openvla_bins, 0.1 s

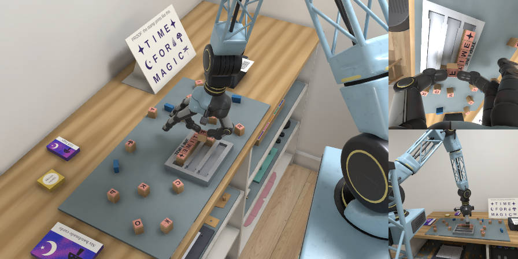R 26 8 1336, -16 67 72, -94 -33 10, 18, tips 0 -24 158, 30 105 170, 0 18 160, -30 105 171. Base. Camera 996, 0 -74 -67

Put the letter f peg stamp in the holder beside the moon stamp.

130 131 130 129 133 134 6 128 128 128 128 128 128 128 128 128 128 128 128 128 128 128
